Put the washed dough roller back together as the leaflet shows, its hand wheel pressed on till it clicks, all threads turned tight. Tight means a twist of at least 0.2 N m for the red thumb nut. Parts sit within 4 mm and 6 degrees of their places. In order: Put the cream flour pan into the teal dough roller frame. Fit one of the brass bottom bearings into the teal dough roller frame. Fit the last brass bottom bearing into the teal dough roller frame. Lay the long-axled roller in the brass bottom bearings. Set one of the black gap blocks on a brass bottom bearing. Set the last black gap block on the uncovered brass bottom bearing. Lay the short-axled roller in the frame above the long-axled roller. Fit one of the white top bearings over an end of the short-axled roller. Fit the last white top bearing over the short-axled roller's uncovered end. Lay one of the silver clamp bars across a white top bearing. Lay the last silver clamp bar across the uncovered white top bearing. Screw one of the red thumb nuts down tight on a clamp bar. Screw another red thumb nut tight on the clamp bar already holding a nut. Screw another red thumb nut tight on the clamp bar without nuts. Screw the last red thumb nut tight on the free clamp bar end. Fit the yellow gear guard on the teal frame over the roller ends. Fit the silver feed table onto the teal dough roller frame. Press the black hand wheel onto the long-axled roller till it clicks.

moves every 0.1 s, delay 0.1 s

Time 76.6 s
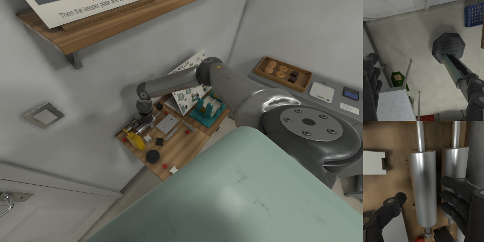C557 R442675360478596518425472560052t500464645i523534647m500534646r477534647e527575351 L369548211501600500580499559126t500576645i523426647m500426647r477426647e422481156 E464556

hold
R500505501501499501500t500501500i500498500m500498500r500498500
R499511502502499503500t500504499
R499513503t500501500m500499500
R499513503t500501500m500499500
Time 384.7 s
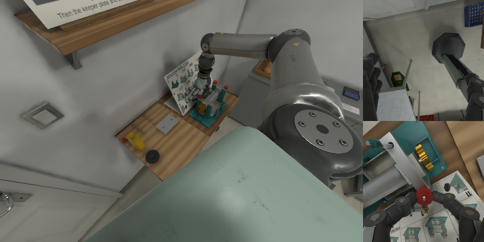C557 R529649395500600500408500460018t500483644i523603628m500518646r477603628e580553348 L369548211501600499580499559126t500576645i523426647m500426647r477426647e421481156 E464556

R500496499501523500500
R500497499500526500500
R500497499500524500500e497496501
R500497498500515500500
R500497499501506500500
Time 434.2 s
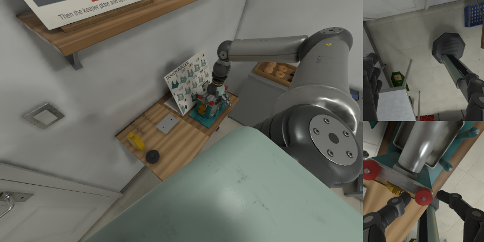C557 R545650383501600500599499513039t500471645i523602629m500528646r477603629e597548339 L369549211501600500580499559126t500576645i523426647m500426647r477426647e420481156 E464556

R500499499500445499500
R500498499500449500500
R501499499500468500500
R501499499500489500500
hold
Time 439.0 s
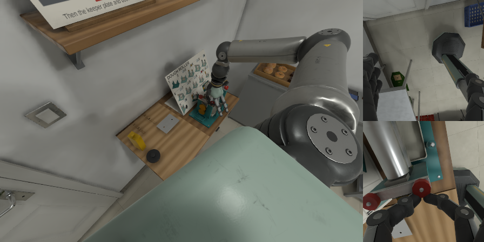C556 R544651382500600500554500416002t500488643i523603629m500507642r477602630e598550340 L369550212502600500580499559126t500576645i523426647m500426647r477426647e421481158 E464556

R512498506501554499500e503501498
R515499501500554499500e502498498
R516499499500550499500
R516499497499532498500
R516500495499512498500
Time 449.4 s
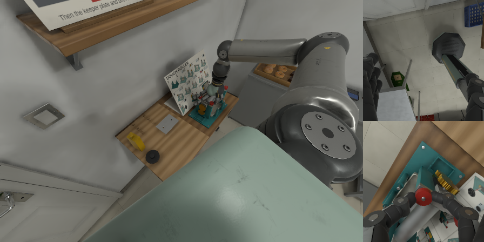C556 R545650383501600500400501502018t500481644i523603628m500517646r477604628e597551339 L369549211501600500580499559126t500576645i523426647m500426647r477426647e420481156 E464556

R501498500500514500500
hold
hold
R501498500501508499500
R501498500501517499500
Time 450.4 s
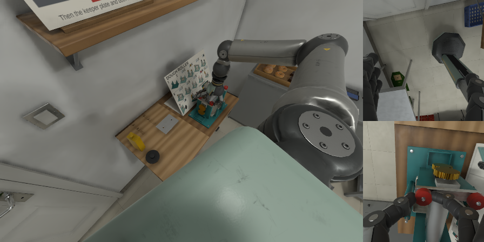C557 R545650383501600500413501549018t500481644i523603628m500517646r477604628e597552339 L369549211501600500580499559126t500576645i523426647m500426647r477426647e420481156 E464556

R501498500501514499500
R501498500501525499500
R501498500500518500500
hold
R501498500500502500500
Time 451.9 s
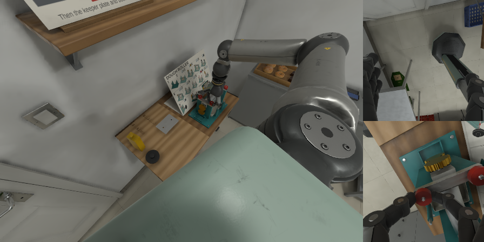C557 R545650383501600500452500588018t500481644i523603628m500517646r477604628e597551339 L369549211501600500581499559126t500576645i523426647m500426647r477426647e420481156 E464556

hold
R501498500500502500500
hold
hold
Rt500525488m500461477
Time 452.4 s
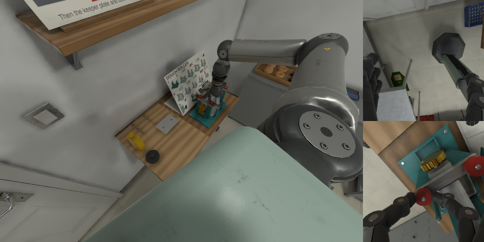C556 R545650383501600500465500594018t500481644i523603628m500517646r477604628e597551339 L369549211501600500580499559126t500576645i523426647m500426647r477426647e420481156 E464556

R502497499t500509497m500485495
Rt500499500m500500501
Rm500501500
Rt500500499
Rt500500499m500500499
R501499498t500498499m500501499
R501499498t500493500m500507499
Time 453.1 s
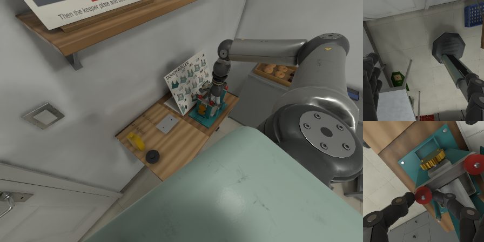C557 R545649383501600500466500594024t500478644i523603628m500520647r477604628e597551338 L369549211501600500580499559126t500576645i523426647m500426647r477426647e420481156 E464556

R501499498t500492501i500499500m500508500r500499501
R501499498500498500500t500494501
R501497498500486500500t500497501m500503501
R500494498500474500500i500503497
R500491498500466500500i500504496
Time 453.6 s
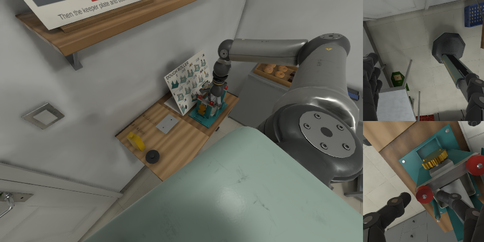C557 R546649382501600500458500591039t500471644i523599632m500528646r477603629e598551338 L369549211501600500580499559126t500576645i523426647m500426647r477426647e420481156 E464556

R501489500499463500500i500504496
R504488511499468500500i500504496
R506489523500473500500i500504496e491494506
R507493525500464500500i500504496e489493508
R506496522500454500500e489495508
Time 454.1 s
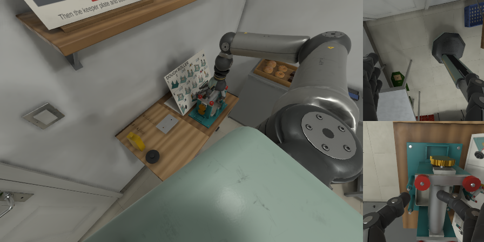C556 R547644388501600500414501550040t500471645i523599632m500528647r477603629e597550339 L369549211501600500580499559126t500576645i523426647m500426647r477426647e420481156 E464556

R506498523500449500500e487496509
R507498527501448500500e482495511
R508498530501447500500
R508498531500447500500i500504496
R508498531500447499500
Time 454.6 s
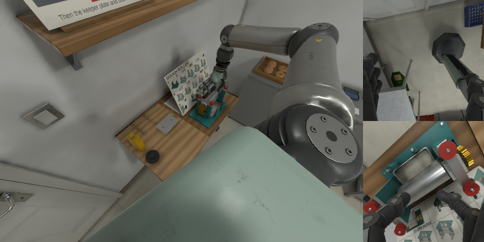C557 R550643402500600500408500460040t500471645i523599632m500528647r477603629e589547344 L369549211501600500580499559126t500576645i523426647m500426647r477426647e420481156 E464556

R506498531501448500500
R506499529501448500500e469494513
R507498527501448500500i500504496
R505497523501447500500
R504499519501450500500e472507509
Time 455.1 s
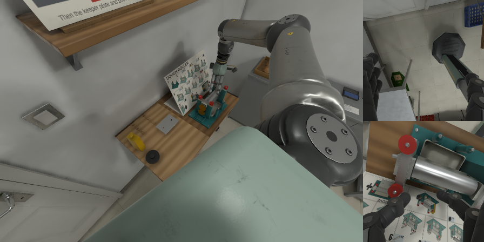C557 R554642421500600500494500400040t500471645i523598633m500528647r477603629e570545352 L369549211501600500580499559126t500576645i523426647m500426647r477426647e420481155 E464556

R506501521501463500500i500504496e464517509
R508503522500477500500e451527510
R503502515501488500500
R500500505501496499500i500504496
R501498499
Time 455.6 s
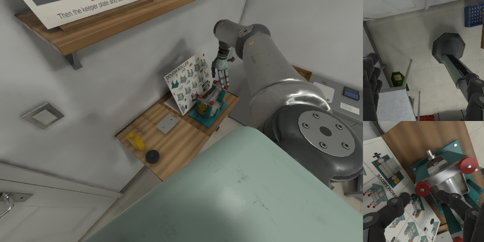C557 R556643430500600500544500410040t500471645i523598633m500528647r477603629e554552355 L369548211501600499581499559126t500576645i523426647m500426647r477426647e421481156 E464556

hold
R501499497
R501504497i500504496
R500510497501500500500
R499511497
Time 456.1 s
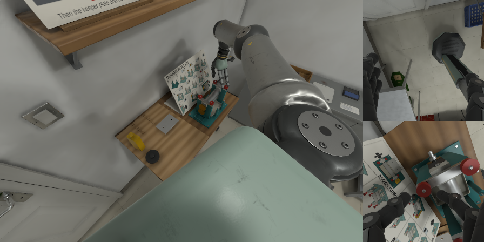C557 R556644431500600501544500410040t500471645i523598633m500528647r477603629e555554356 L369548211501600500580499559126t500576645i523426647m500426647r477426647e421481156 E464556

R500509497
R500505497i500504496
hold
hold
hold
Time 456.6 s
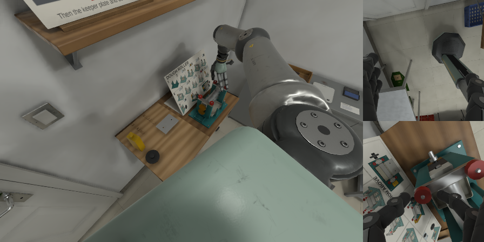C557 R556648430500600501544501410040t500471645i523597634m500528647r477603629e555555355 L369548211501600500580499559126t500576645i523426647m500426647r477426647e421481156 E464556

Ri500504496
hold
Rt500503500i500505495m500496500
Rt500505500m500494500
hold
Rt500504500m500494500
Rt500504500m500494500
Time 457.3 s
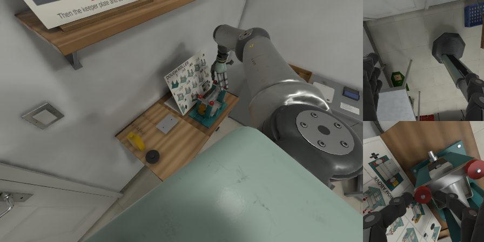C557 R556648430500600501544501410030t500475645i523598633m500523647r477603629e556555355 L369548211501600500580499559126t500576645i523426647m500426647r477426647e421481156 E464556

Rt500504501m500494500
Rt500504501m500494500
Rt500505500m500499499
Rt500507498i500504496m500488496r500499501
Rt500520491i500502498m500469484r500495504
Rt500531483i500499501m500454469r500494505
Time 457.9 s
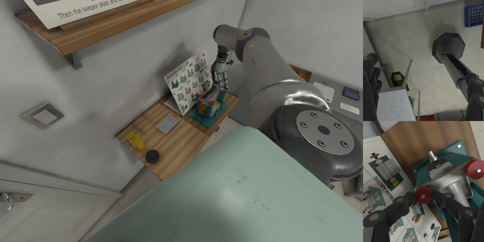C557 R556648430500600501544501410020t500480645i523597634m500517647r477601630e556555355 L369548211501600500580499559126t500576645i523426647m500426647r477426647e421481156 E464556

Rt500534480i500496503m500451464r500494505
Rt500534480i500495503m500451464r500494505
Ri500495504r500494505
Ri500494504r500493505
Ri500493504r500493504
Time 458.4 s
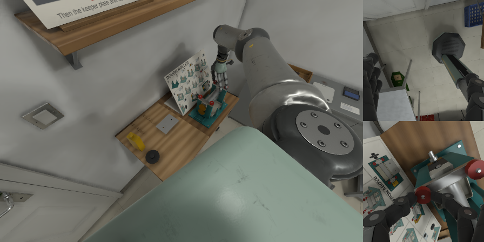C557 R556648430500600501544501410018t500481644i523591639m500516646r477592638e555555355 L369548211501600500580499559126t500576645i523426647m500426647r477426647e421481155 E464556

Ri500495503r500494504
Ri500495503r500494504
Ri500494503r500493504
Rr500497502
hold
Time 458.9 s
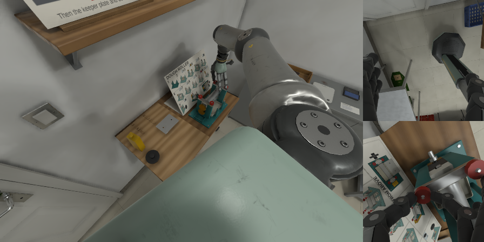C557 R556648430500600501543500410018t500481644i523587640m500516646r477583643e555555355 L369548211501600499580499559126t500576645i523426647m500426647r477426647e421481155 E464556

Ri500512492r500514490
Ri500518486r500514490
Ri500518485r500514489
Ri500511490r500511491
Ri500503498
Ri500499502
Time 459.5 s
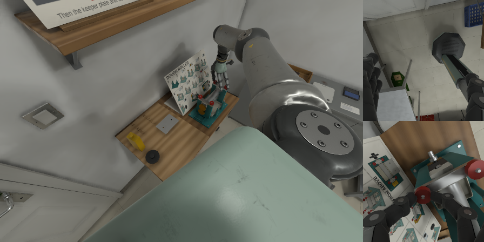C557 R556648430500600501544501410018t500481644i523605627m500516646r477599632e555555355 L369548211501600500580499559126t500576645i523426647m500426647r477426647e421481155 E464556

hold
hold
hold
hold
R500498498500512500500
R500498499500524500500
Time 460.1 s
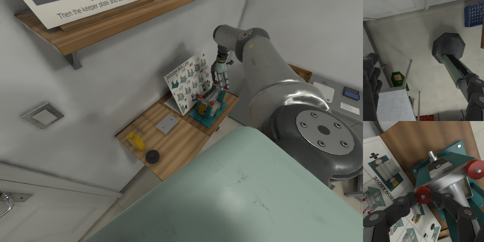C557 R556648430500600501542501409018t500481644i523603628m500516646r477603629e555555355 L369548211501600500580499559126t500576645i523426647m500426647r477426647e421481155 E464556

R500497499501529500500
R500497498501528500500
R501498498501517500500
R501498498500507500500
hold
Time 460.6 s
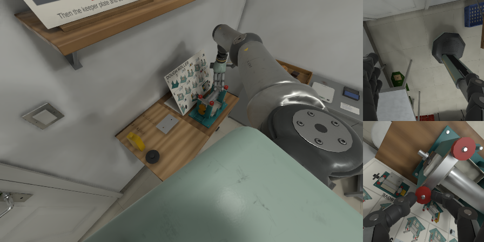C557 R556648430501600501503501400018t500481644i523603628m500517646r477603629e552558355 L369548211501600499580499559126t500576645i523426647m500426647r477426647e421481156 E464556

hold
R501498498501501500500t500526487m500460476
Rt500509497m500484495
Rt500499500m500500501
R501498498m500501500
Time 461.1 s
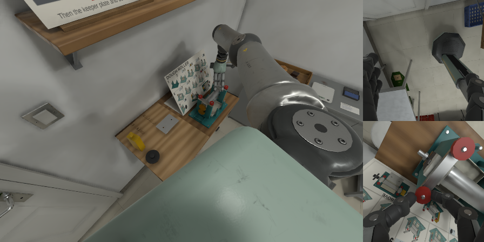C557 R556648430501600501503501400021t500479645i523603628m500518647r477603629e551558355 L369548211501600500580499559126t500576645i523426647m500426647r477426647e421481156 E464556

hold
Rt500500499m500500499
Rt500498499m500502499
Rt500493500m500507499
R501499497t500492500m500508499
R500498496t500495501i500499501m500505500
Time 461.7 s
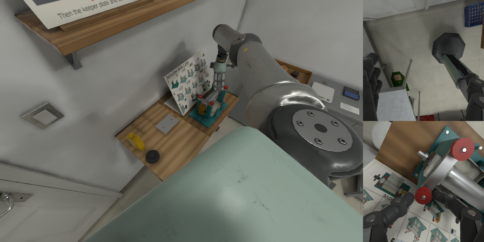C557 R557648430501600501501501400033t500474644i523603628m500524646r477603629e552558355 L369548211501600500580499559126t500576645i523426647m500426647r477426647e421481156 E464556

R494489489t500499500
R486480481500501501500m500499500e541474495
R478481472499511501500t500501500m500499500e541477492 Le499499502
R472489465497521502500e532488493
R467495461497523502500r500500501e526495492
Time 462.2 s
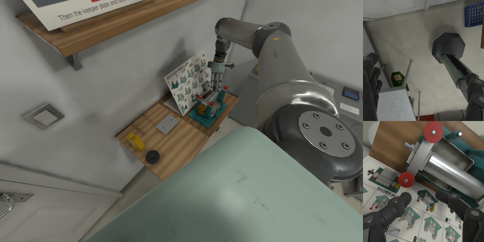C557 R548642419499600499485499401036t500473644i523602629m500526646r477603629e570549352 L369548211501600500580499559126t500576645i523426647m500426647r477426647e420481156 E464556

R465497460497521501500e521494494
R465499459496519501500e514495496
R466499459496519501500e509495497
R467499458496520501500r500501499e507498498
R467499458496520501500e504500499
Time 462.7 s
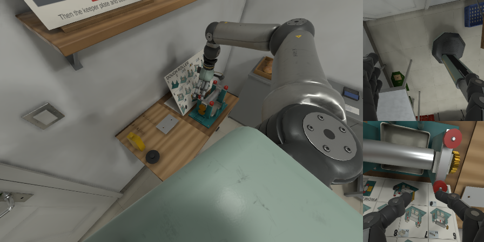C557 R529642398497600495449494414035t500473644i523602629m500526646r477601631e579547349 L369549211501600499580499559126t500576645i523426647m500426647r477426647e421481156 E464556

R467499459496519501500e499496500
R466498459496519501500e494495502
R466497460496520500500
R467499460496520500500
R467500460496519500500
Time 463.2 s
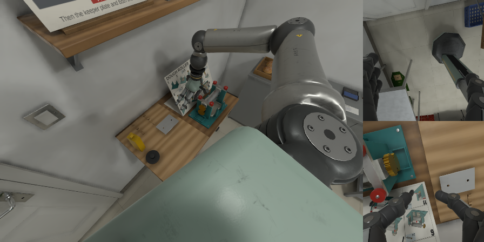C557 R513642378494599491424490436035t500473644i523602629m500526646r477601631e578547349 L369550211501600499580499559126t500576645i523426647m500426647r477426647e420481156 E464556

R464498461496520500500
R463499464495520500500
R462499466495519500500e475501507
R460499469496519499500
R458498472496519499500
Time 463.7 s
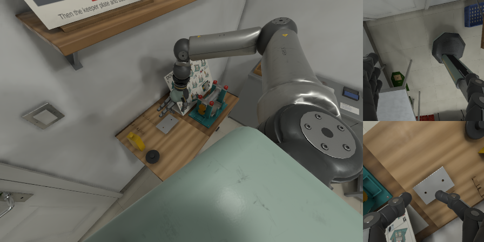C557 R492641358491599487406488469035t500473644i523602629m500526646r477601631e569547353 L369548211501600500581499559126t500576645i523426647m500426647r477426647e421480156 E464556

R456498474496519499500
R456500474495519499500
R456500474495519499500
R456499475496519499500e460504503
R456499475496519498500e457504501
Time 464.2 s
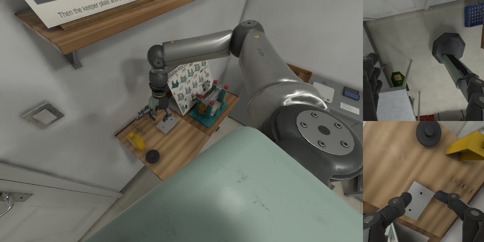C557 R467641344489598482401489506035t500473644i523602629m500526646r477601631e549550356 L369548211501600500580499559126t500576645i523426647m500426647r477426647e421481156 E464556

R456499475495519498500e458507498
R456500475495520498500e458509496
R455500476495522498500e459508493
R460503478495518498500
R466506480497512499500
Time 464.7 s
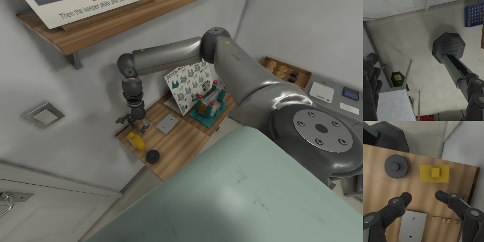C557 R442641330486597478410497543035t500473644i523602629m500526646r477601631e527554354 L369549211501600500580499559126t500576645i523426647m500426647r477426647e421481156 E464556

R481504488499506500500
R494501495
R502499500500501501500
hold
hold
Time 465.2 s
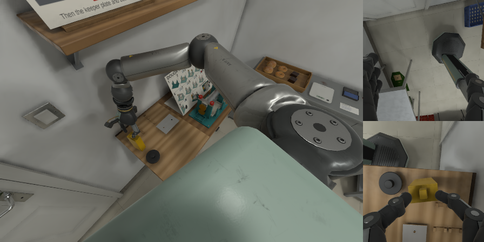C556 R435643326485596477414499551035t500473644i523602629m500526646r477601631e518557352 L369549211501600500580499559126t500576645i523426647m500426647r477426647e421481156 E464556

hold
hold
hold
hold
hold
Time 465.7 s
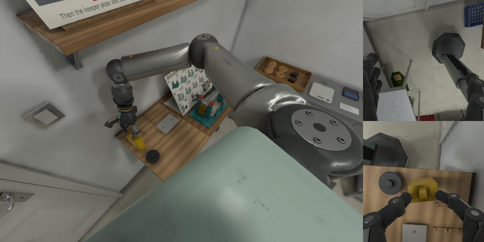C556 R435643326485596477414498551035t500473644i523602629m500526646r477601631e518557352 L369549211501600500580499559126t500576645i523426647m500426647r477426647e421481156 E464556

R503509502500497500500m500499500
R503518502500495501500t500502500m500496499r500501499
R502519501t500510497i500496503m500484495r500499501
R501515501t500500501i500501500m500499500r500502498
R501508500t500508498i500498502m500489497r500500499
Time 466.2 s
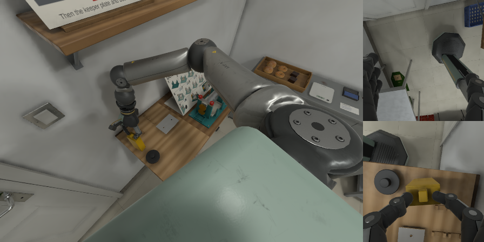C557 R435651327485596476412498547021t500477643i523600631m500516644r477600631e517561351 L369549211501600500580499559126t500576645i523426647m500426647r477426647e421481156 E464556

R502502499500500500500t500497502i500502498m500508503r500502498
Rt500497501m500506502r500503497
Rt500495502r500504496
Rt500495502
Rt500495501r500504496
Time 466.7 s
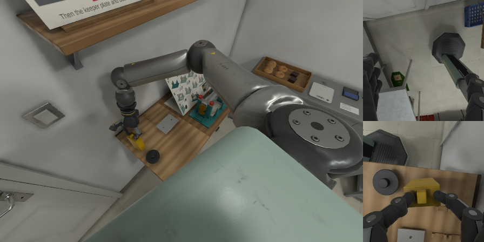C556 R435651327485596476412498547029t500477644i523602629m500523646r477599632e517561351 L369549211501600500580499559126t500576645i523426647m500426647r477426647e421481156 E464556

Rt500499501i500501500m500498500r500504497
Rt500504500m500495500
hold
Rt500504500m500495500
Rt500503501m500495500
